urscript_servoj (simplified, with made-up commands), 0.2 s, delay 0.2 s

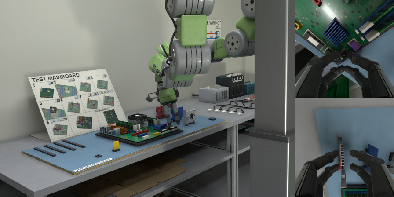R joints 9 33 35 29 139 120 -51, 645 -290 951, 0 0 -100, -100 -2 0, 23, tips 19 -20 147, 18 19 147, -18 19 147, -18 -20 147. L joints -35 7 51 40 145 129 -53, 442 -111 909, -17 -10 -98, 72 -70 -5, 7, tips 18 10 147, 18 -13 148, -18 -6 145, -18 6 145. Torso joints 787. Base. Camera -551 967 1258, 72 -68 -16, -69 -72 -4
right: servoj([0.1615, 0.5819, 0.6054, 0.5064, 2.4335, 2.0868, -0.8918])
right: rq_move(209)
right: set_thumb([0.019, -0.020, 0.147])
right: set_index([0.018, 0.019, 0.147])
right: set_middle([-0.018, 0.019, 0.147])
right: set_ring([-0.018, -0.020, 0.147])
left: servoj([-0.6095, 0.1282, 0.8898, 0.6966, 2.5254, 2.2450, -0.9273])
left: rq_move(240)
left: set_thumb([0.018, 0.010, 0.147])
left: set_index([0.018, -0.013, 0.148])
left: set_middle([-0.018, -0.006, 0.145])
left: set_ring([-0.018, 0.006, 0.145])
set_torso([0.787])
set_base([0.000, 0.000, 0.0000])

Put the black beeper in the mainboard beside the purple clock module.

right: set_thumb([0.019, -0.019, 0.147])
left: servoj([-0.6092, 0.1283, 0.8874, 0.6974, 2.5278, 2.2425, -0.9265])
left: rq_move(234)
left: set_thumb([0.018, 0.012, 0.147])
left: set_index([0.018, -0.014, 0.148])
left: set_middle([-0.018, -0.008, 0.145])
left: set_ring([-0.018, 0.008, 0.145])
